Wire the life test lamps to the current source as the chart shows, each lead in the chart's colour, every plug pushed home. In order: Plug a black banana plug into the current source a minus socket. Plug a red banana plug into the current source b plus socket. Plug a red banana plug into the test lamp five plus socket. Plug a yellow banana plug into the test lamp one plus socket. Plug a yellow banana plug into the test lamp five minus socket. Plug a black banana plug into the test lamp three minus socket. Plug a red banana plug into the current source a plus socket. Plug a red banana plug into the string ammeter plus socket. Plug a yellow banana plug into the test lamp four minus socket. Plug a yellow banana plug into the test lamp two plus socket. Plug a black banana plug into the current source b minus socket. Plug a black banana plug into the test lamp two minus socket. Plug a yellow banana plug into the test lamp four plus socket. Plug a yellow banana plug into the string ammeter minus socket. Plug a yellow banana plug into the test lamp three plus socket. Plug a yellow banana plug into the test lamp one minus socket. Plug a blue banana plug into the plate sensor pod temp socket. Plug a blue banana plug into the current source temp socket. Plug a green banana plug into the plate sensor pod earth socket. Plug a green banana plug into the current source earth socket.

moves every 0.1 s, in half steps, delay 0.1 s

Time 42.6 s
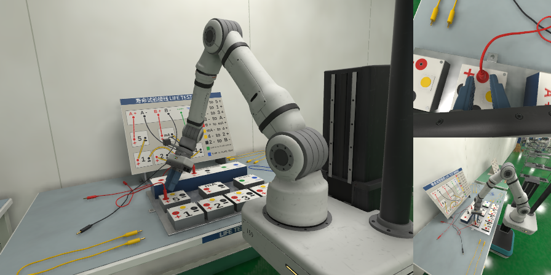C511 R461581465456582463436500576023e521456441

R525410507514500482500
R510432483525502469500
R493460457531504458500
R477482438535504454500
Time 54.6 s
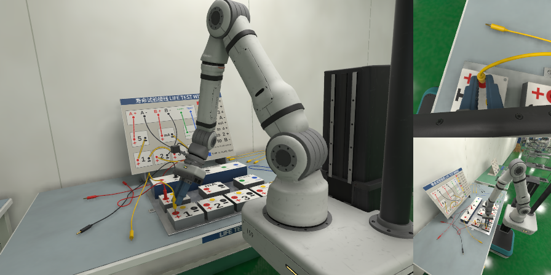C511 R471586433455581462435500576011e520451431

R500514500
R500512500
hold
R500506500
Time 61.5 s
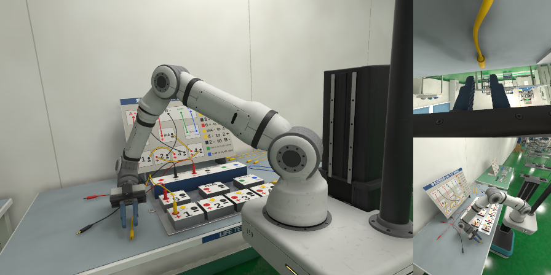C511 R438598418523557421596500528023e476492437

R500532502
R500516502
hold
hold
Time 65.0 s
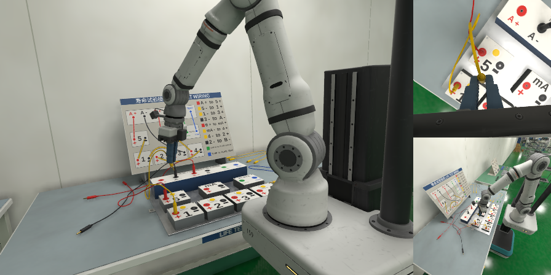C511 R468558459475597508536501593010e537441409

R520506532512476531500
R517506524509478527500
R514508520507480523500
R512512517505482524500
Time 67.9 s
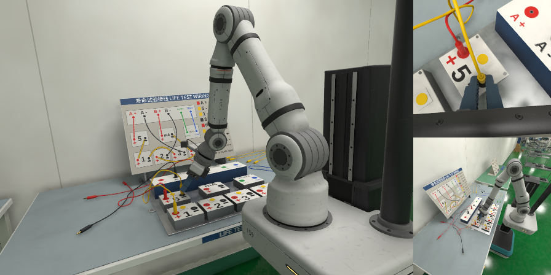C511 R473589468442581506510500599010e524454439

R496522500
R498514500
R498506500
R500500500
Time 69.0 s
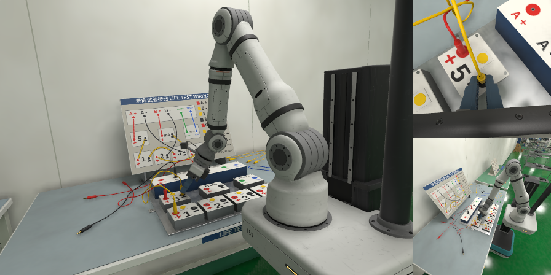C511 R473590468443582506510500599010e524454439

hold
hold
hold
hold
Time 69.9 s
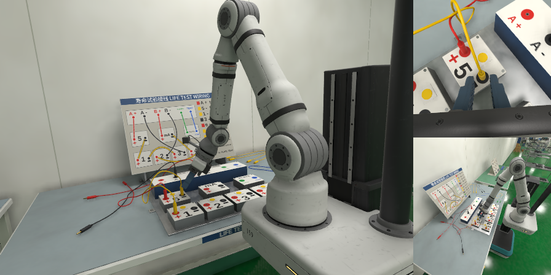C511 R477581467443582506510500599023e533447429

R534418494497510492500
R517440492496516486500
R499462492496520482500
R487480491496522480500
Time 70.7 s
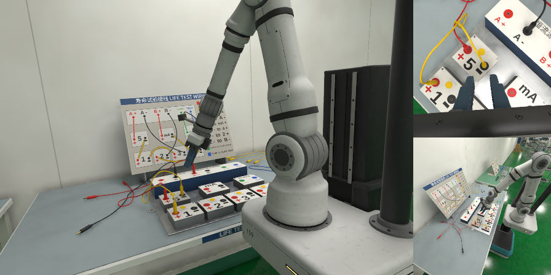C511 R479563464461591513533500594023e541440409

R466496488492526481500
R458496483487532477500
R447494480485538472500
R437496475480544470500
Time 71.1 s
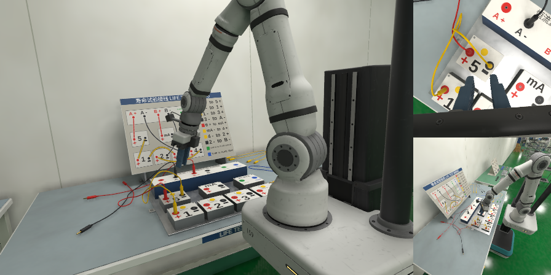C511 R473562461474596513548501588023e537441410

R430496472478546470500
R426498470475546473500
R424498467473544475500
R419500465469544479500
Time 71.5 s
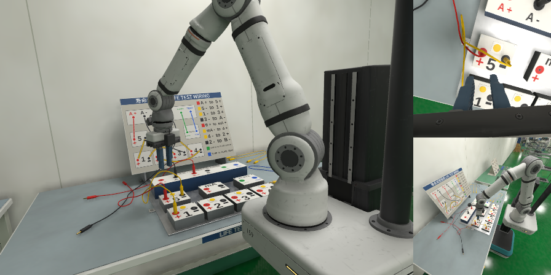C511 R457562455500600501575500566023e518447416

R417500463468544482500
R415502466466546484500
R413504466466546486500
R413504464464544488500
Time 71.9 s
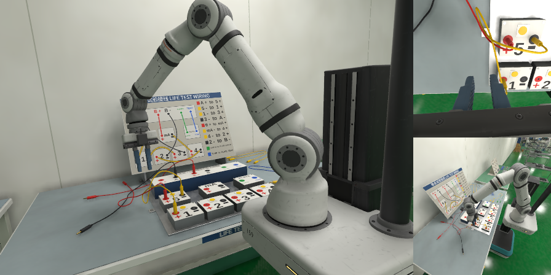C511 R442562448509598480590500543023e506455421

R413504464465544490500
R411508466463544494500
R411512466462546498500
R412514468462546502500
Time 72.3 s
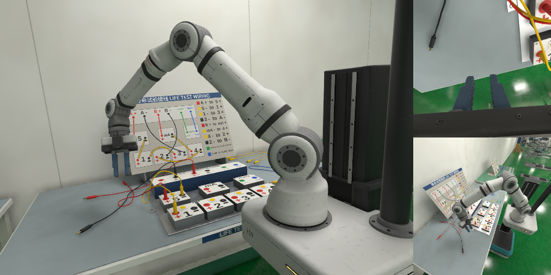C511 R422563440505587451600499510023e490470430

R414518470462546504500
R418528473462546506500
R421542477463546508500
R431560482467544512500
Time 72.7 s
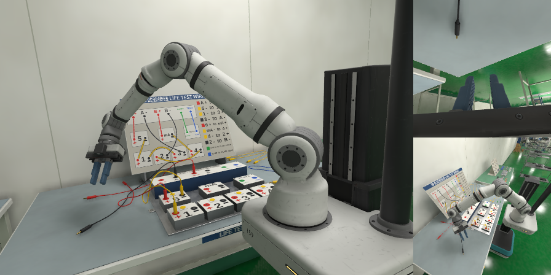C511 R408567434489574433598499482023e485477433

R446580486473538511500
R467588492483526508500
R484584498493514505500
R496560500498506504500
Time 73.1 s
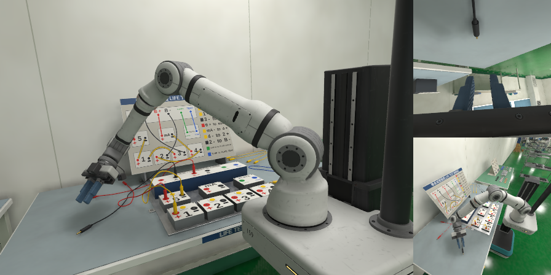C511 R396581431467559426591499459023e479489438

R500530502
R500506502500502502500
hold
hold
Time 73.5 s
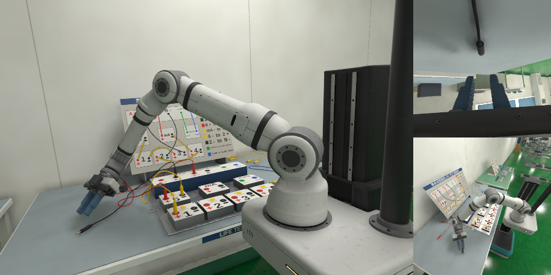C511 R395589431464557426590500456023e477493439

R502518500
R502536498498500500500
R502550498
R500548500
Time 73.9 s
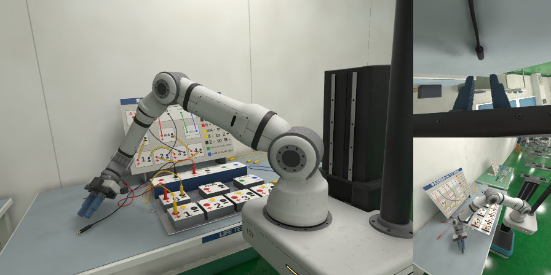C511 R396593431464557426590500456023e476496440

R502542500
R500530500
R500516500
hold
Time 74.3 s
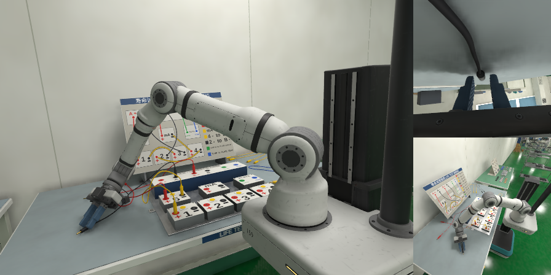C511 R396602431464556426590500456023e474502441

hold
R500500500500500500477
hold
hold
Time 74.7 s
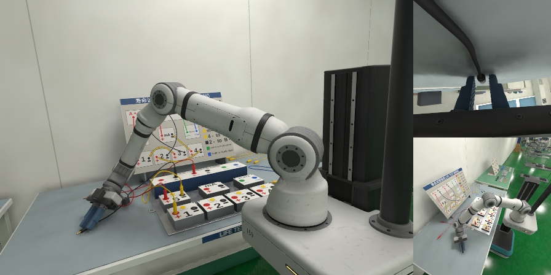C511 R396602431464556426590500456012e474502441

hold
hold
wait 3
R500472500
R500440500
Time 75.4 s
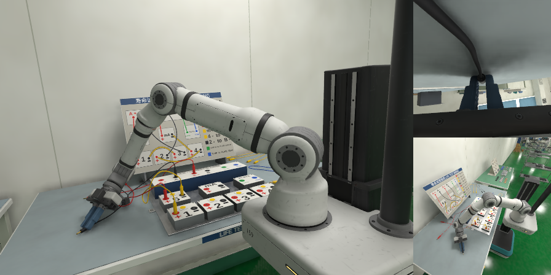C511 R396602431464556426590500456011e474501441

R502408502
R506396501502496500500
R521386504508484497500
R539386506513470494500
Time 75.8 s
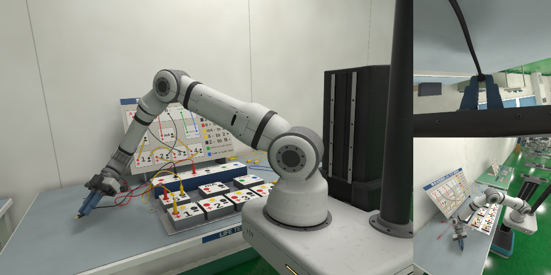C511 R396583431465557426591500458011e480488438

R562406511521458491500
R576432515525450493500
R587456518528448495500
R593468521530446497500
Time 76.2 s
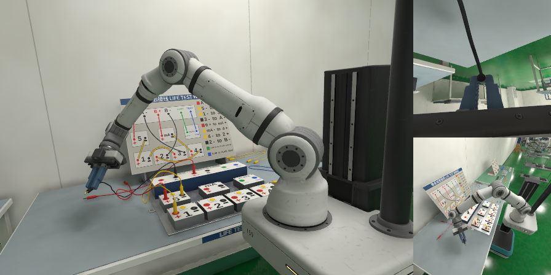C511 R409566433489570429599501485011e486477434

R597478523530446499500
R600482525528446501500
R600488527529448503500
R602490528529448507500
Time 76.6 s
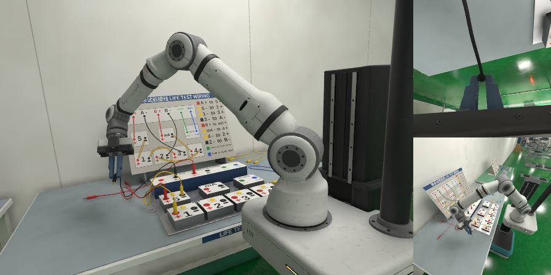C511 R428561438512583445598501522011e494466429

R602492528527446511500
R602494528526446513500
R602496528526446513500
R602496528524448515500
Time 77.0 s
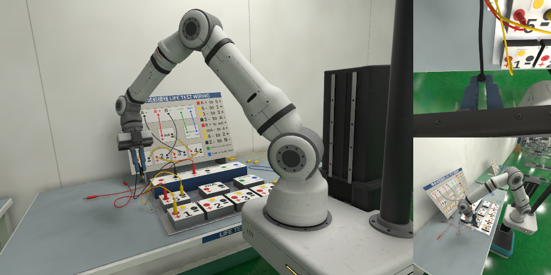C511 R448560444520592467584501555011e507455422

R602496528522448520500
R602498528521448522500
R600500527519446522500
R598500525517448522500
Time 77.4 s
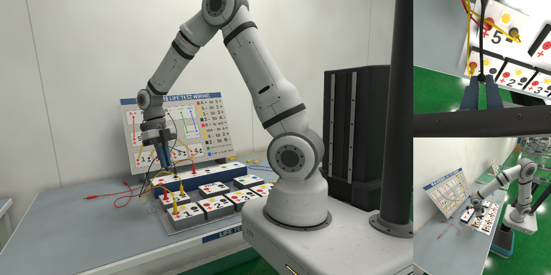C511 R469559450514598489558501581011e525445414

R596502525513448525500
R595502523511448527500
R591502522509450527500
R587500520507450527500
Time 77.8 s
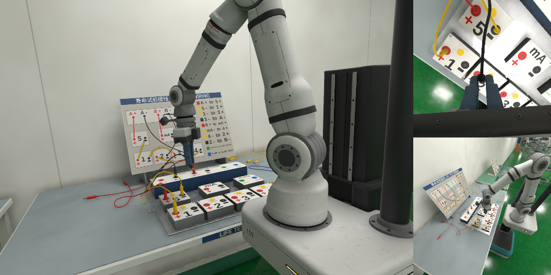C511 R486559454501600499529501596011e539440408

R581502519503452526500
R578504515501454524500
R574504514499456524500
R574504512497454525500
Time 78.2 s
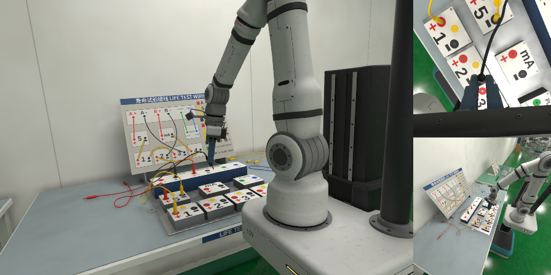C511 R505560459480598498493501600011e551438401

R574506512495452525500
R576510511493448525500
R576512511491448527500
R573518508487448526500
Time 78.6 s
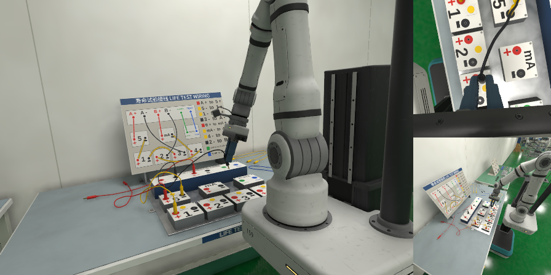C511 R518561461467594487465500593011e552439406

R569528506485448524500
R561542505484448522500
R543564503488462516500
R522580501493478507500
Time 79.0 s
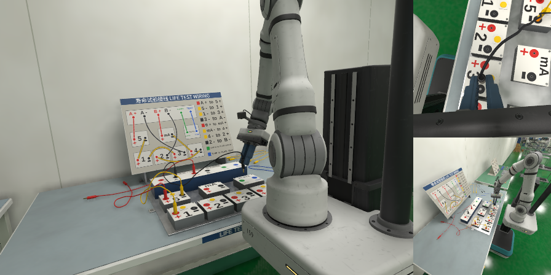C511 R533567462460585465434500575011e555443426

R508576499
R502558500
R500530498500500500500
R500510498
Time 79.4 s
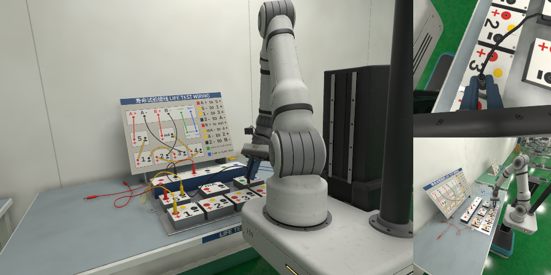C511 R536582462461582458427500568011e557451444

hold
R500500500
hold
R500506502
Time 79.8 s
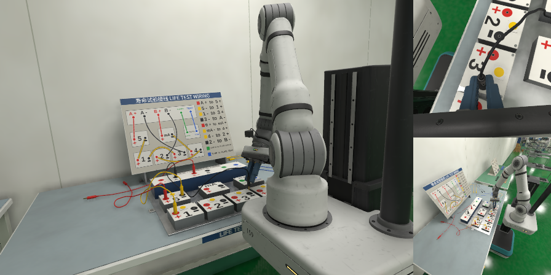C511 R536583462460582458427500568011e557452445

R502514504
R503520506
R502518504
R500516500
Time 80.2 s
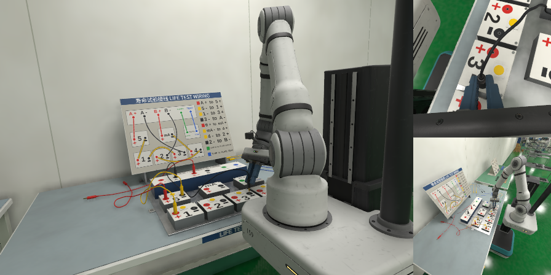C511 R536585463461582458427500568011e557453447

R500514500
R500512500
hold
hold
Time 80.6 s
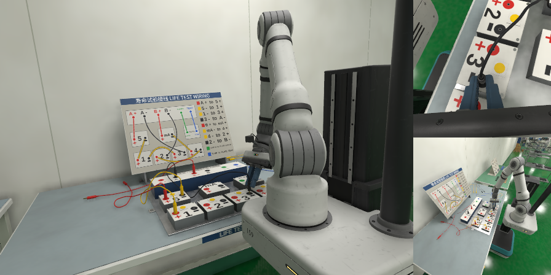C511 R536588463460581457427500568011e558455450

hold
hold
R500508500
R498516500
R498522500
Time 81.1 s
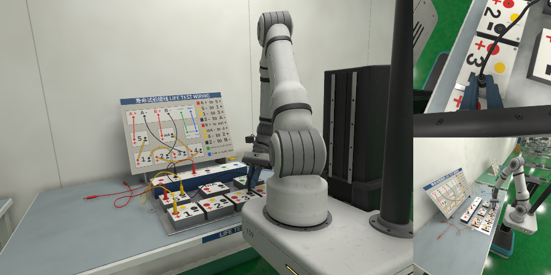C511 R536589463460581458427500568011e558456451

R498524500
R498520498
R498514500
R498508500
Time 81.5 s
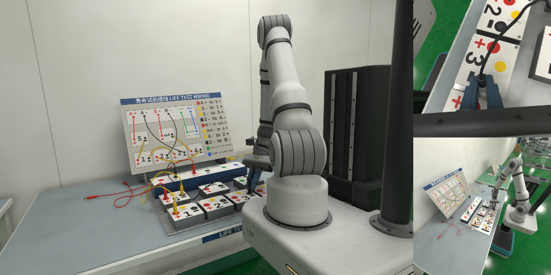C511 R536590463460581457427500568011e558457453

R500500502
hold
R500498502
hold
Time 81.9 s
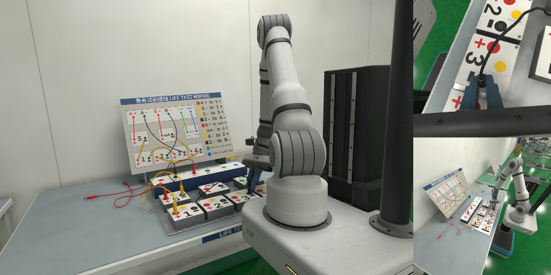C511 R536590463460581458427500568011e558457452

hold
R500498502502500500512
hold
hold
hold
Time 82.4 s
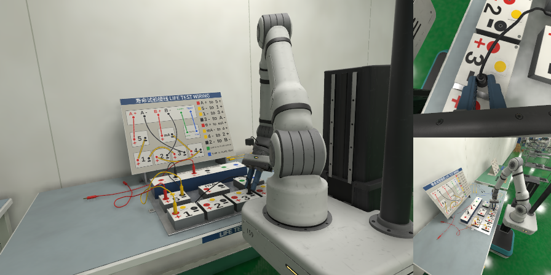C511 R536590463461582458427500568020e557456452

hold
hold
R504488504500500500512
R512464513
R521438522
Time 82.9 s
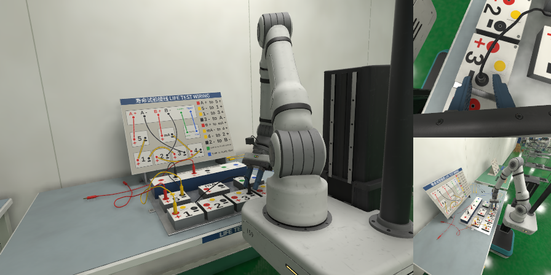C511 R537589464461582458427500568035e558456451

R528418529
R523404538502498498500
R509396545507494491500
R480406551514490484500
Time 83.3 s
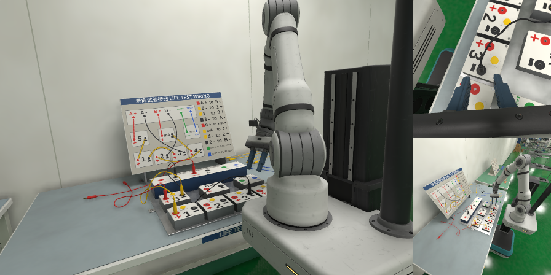C511 R541569471463584460426500567035e558447436

R442428553522486479500
R409452551526484479500
R391468549528484479500
R386480545528486481500
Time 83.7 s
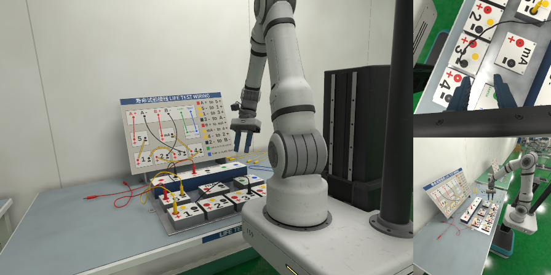C511 R526557482480594472419501559035e549443426

R384486544528486483500
R382492542526486483500
R380494542526486485500
R380496542526486485500
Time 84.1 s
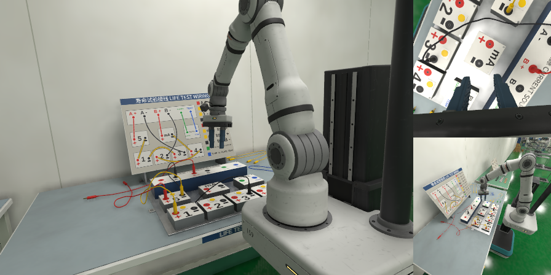C511 R502555490494599489414501551035e539445427

R380496540527488487500
R380498540527488487500
R380500540527488489500
R380502540527486489500
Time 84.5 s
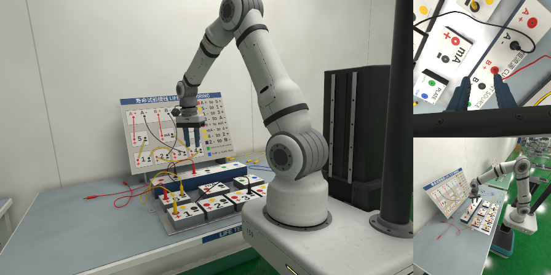C511 R481554497503600505410501544035e529448429

R378502540527486489500
R378502540527488489500
R378504540529488491500
R378506540529486491500
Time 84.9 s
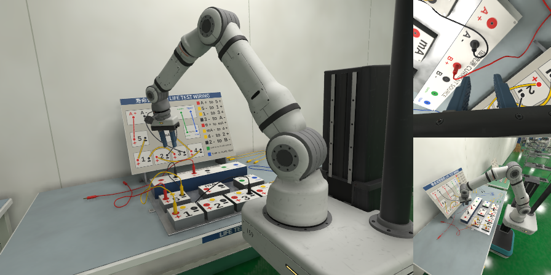C511 R456554505510597524407501536035e514455433

R378508540529486491500
R378510540529486491500
R378512542529486493500
R378516542531486492500
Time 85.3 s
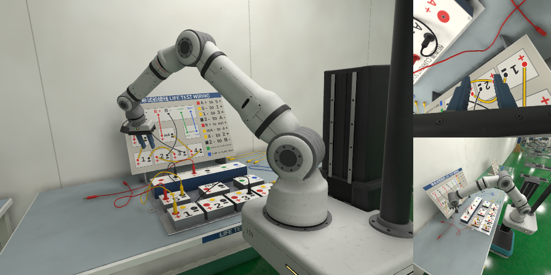C511 R431555512513589543404501527035e497468436

R378520544532486494500
R380528544534484494500
R385536546536484494500
R395554546536484494500
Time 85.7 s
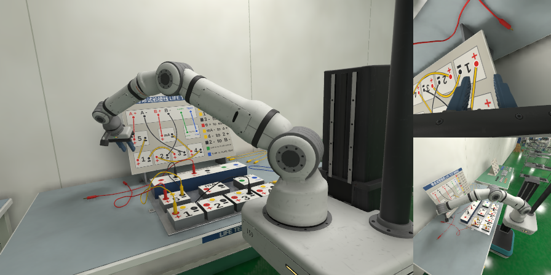C511 R403560522511575565401500516035e476495439

R409574545536484496500
R438592541530486499500
R470600534522490499500
R497596527514494498500
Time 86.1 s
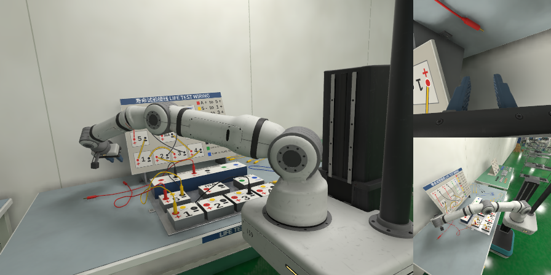C511 R389577529506560580400500508035e467521440

R510584519508496499500
R513558511
R509528505
hold
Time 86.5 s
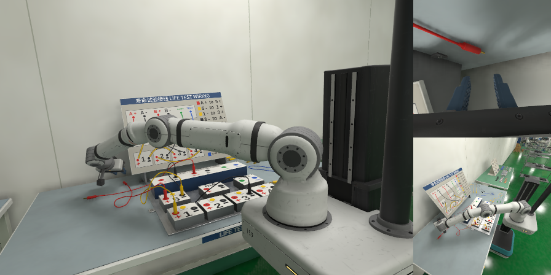C511 R391589531505557582400500506035e466527441

hold
hold
R504516502502500500500
R506534503
R511548505502498500500
